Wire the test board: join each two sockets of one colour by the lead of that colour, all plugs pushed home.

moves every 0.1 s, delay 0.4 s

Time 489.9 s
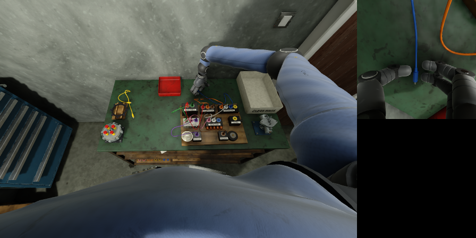C562 R541731436499600500422499437021t500477658i515521659m485521660e605597362 E500562

R500499498t500503501i500497501m500497501
R500500498t500504499i500498499m500497499
R500503498t500508496i500494497m500493497
Rt500511494i500491496m500491496
hold
Rt500506498i500494499m500495499
Rt500505499i500496500m500495500
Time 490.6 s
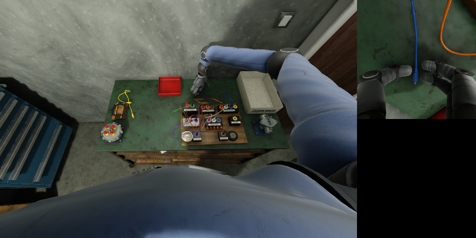C562 R540731435499600500422499437019t500478658i515520660m485520660e605597361 E500562

Rt500506498i500496499m500494499
Rt500507498i500495499m500493499
Rt500507497i500495499m500492498
Rt500507497i500495499
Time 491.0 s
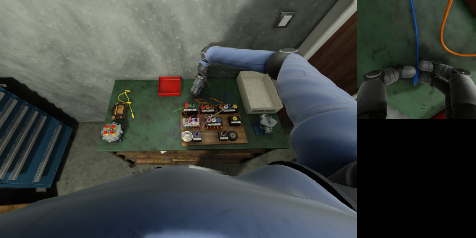C562 R541732435499600500422499437004t500487654i515512656m485514656e605598361 E500562

Rt500508497i500495499m500491498
R500500499500500499500t500508496i500495498
R500498500i500494498e495499502
R500496500e496496503
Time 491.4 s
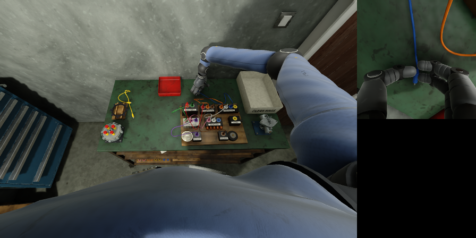C562 R540732435499600500422499437001t500488656i515510657m485513658e605598361 E500562

R499492499t500509495m500490496
R499487499t500507497i500497499m500492498
R499478499t500504499i500500501m500495499
R499467499500502500500t500503499
R499454499500509500500t500502499m500496499
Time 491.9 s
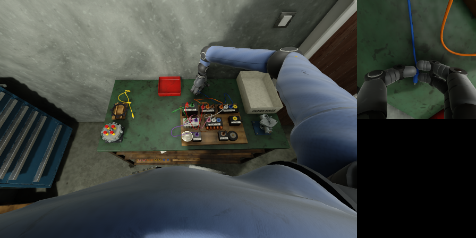C562 R541731436500600500422500437000t500488657i515509658m485513659e605596362 E500562

R499445498499516500500t500503498
R499441498499521500500t500504498m500495498e510471504
R499440499500525500500e508459507
R499439497499528500500t500505498i500498499m500494498e506449508
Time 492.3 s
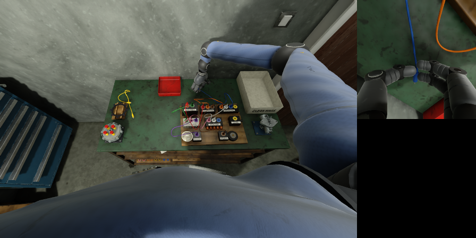C562 R541722435500600500422500438001t500488658i515509659m485513660e609591362 E500562

R500440494499529501500t500506497m500494497e509445505
R502442490501531504500i500497498m500493497e520450497
R505444486503532507500t500507496e536466484
R507447481504532510500i500496498e547484474
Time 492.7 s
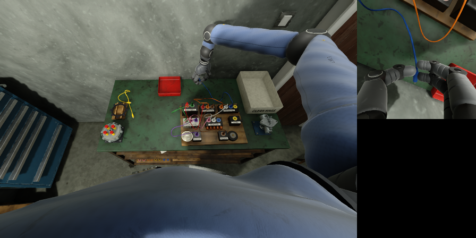C562 R541697435500600501407500464001t500487658i515509659m485513660e615578363 E500562

R508452476504532513500m500492497e553502466
R510458471503532515500t500508495i500495497m500492496
R512465467503531517500
R513475462502529518500t500509494i500495497m500491495
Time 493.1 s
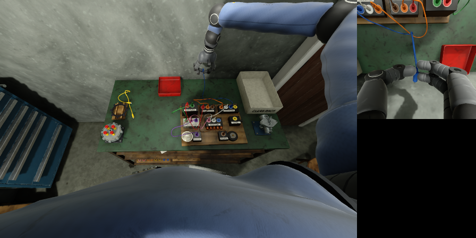C562 R542673431496600505401495510000t500488659i515509659m485513660e627557360 E500562

R514481460502527518500
R514489458501526519500
R514494459500524520500t500510494i500494497m500490496e549513433
R515498459499523521500e548510427
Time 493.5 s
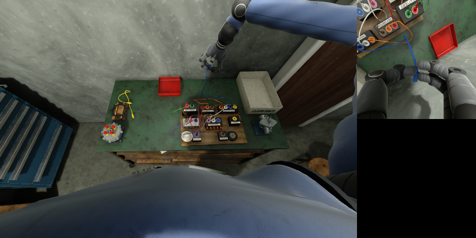C562 R546655420480596517420474554000t500488659i515508659m485513660e651559343 E500562

R516503458498523523500t500511493m500489495
R515507458498521523500i500493496
R515513460498520524500
R515520461497519525500
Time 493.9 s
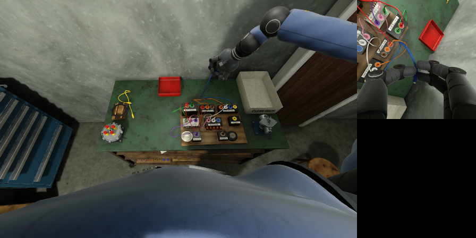C562 R552649405466589529452457576000t500488658i515508659m485512660e673564317 E500562

R514527464496518525500
R512533471496516525500t500512492m500488494
R511540474496514525500
R510546478495513525500
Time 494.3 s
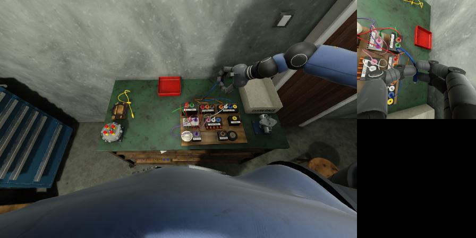C562 R559651386449575543501451587000t500488659i515507659m485512660e688567285 E500562

R509553480495513525500
R507557484495511524500t500511493i500495497m500490495e494530505
R505559486495509521500t500508495i500497498m500492496
R502554491497506514500t500506497i500499499m500494498
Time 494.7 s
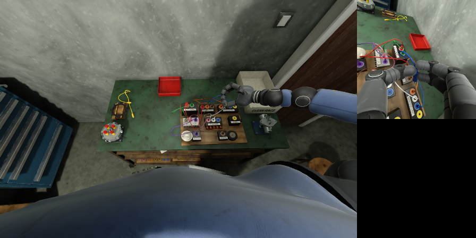C562 R563663375438559551535463586000t500488659i515507659m485512660e694569265 E500562

R501547494498503507500t500504498i500501500m500495499
R500534497
R499522498t500504498m500495498
R499511498i500499499
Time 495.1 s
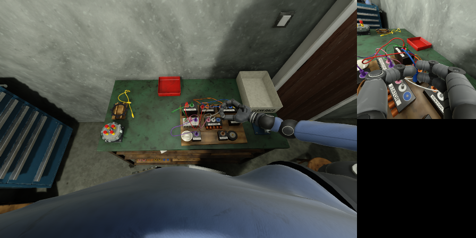C562 R566689367429538559561491579000t500488659i515507659m485512660e691581266 E500562

R499502499500500500500t500505497i500498499
Rm500494497
Ri500497499
R499499499t500506496m500493497
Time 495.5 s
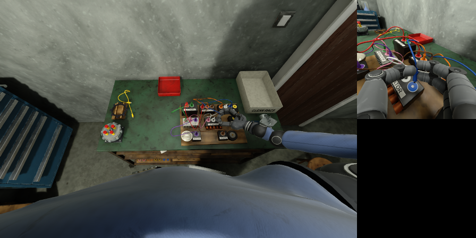C562 R567704366428534560563497578000t500488659i515509659m485512661e687592269 E500562

hold
hold
hold
R498503498
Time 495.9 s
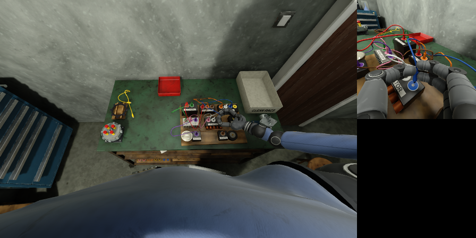C562 R567706366428534560563497578000t500488659i515509659m485512661e687593269 E500562

R497507497
R497506497e497504505
R498504499
R498503500
